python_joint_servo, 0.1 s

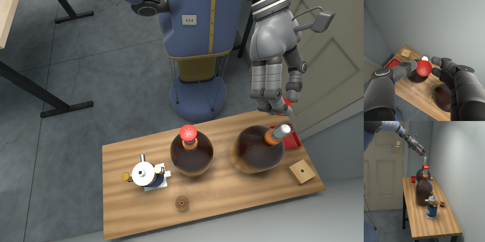R joints 148 18 -110 117 -53 5 -114, 700 131 411, 63 29 -72, 58 -79 19, 34, tips 0 -30 176, 15 25 177, -15 29 178. Torso joints 468. Base. Camera 873 -78 753, -39 -6 -92, 5 99 -9
arm.servo_j([2.581, 0.312, -1.918, 2.044, -0.931, 0.085, -1.997])
arm.gripper.move(0.034)
arm.move_thumb(0.000, -0.030, 0.176)
arm.move_index(0.015, 0.025, 0.177)
arm.move_middle(-0.015, 0.029, 0.178)
torso.move(0.468)
base.move(0.000, 0.000, 0.000)

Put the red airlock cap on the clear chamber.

arm.servo_j([2.553, 0.281, -1.945, 1.986, -0.908, 0.071, -2.030])
arm.gripper.move(0.019)
arm.move_thumb(0.000, -0.027, 0.176)
arm.move_index(0.015, 0.026, 0.177)
arm.move_middle(-0.015, 0.025, 0.177)
